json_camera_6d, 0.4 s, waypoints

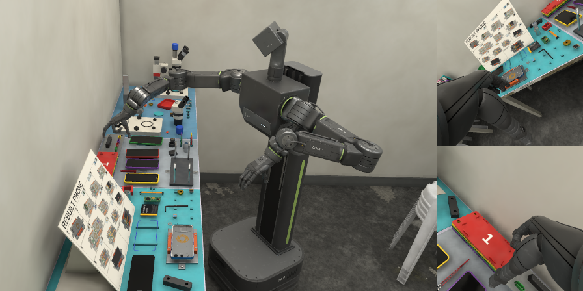R -441 -40 1775, -5 93 36, -96 6 -28, 60, tips 13 -7 104, 17 29 61, 3 101 103, -11 102 97, -16 28 52. L 126 134 1448, -7 87 48, 94 -10 32, 81, tips 13 10 103, 18 -89 104, 3 -90 105, -11 -90 102, -24 -88 86. Base. Camera 1016, 7 -87 -48
{"right": {"position": [-0.441, -0.040, 1.775], "rotation": [0.285, 0.360, -0.888, -0.957, 0.056, -0.285], "gripper": 0.060, "thumb": [0.013, -0.007, 0.104], "index": [0.017, 0.029, 0.061], "middle": [0.003, 0.101, 0.103], "ring": [-0.011, 0.102, 0.097], "little": [-0.016, 0.028, 0.052]}, "left": {"position": [0.126, 0.134, 1.448], "rotation": [-0.327, -0.480, 0.814, 0.942, -0.099, 0.320], "gripper": 0.081, "thumb": [0.013, 0.010, 0.103], "index": [0.018, -0.089, 0.104], "middle": [0.003, -0.090, 0.105], "ring": [-0.011, -0.090, 0.102], "little": [-0.024, -0.088, 0.086]}, "base": [0.000, 0.000, 0.000]}

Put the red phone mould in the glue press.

{"right": {"position": [-0.476, 0.010, 1.737], "rotation": [0.222, 0.337, -0.915, -0.973, 0.017, -0.230], "gripper": 0.060, "thumb": [0.013, -0.007, 0.104], "index": [0.017, 0.029, 0.060], "middle": [0.003, 0.101, 0.103], "ring": [-0.012, 0.102, 0.097], "little": [-0.016, 0.029, 0.052]}, "left": {"position": [0.125, 0.134, 1.447], "rotation": [-0.326, -0.480, 0.814, 0.942, -0.099, 0.320], "gripper": 0.081, "thumb": [0.013, 0.010, 0.103], "index": [0.018, -0.089, 0.104], "middle": [0.003, -0.090, 0.105], "ring": [-0.011, -0.090, 0.102], "little": [-0.024, -0.088, 0.086]}, "base": [0.000, 0.000, 0.000]}
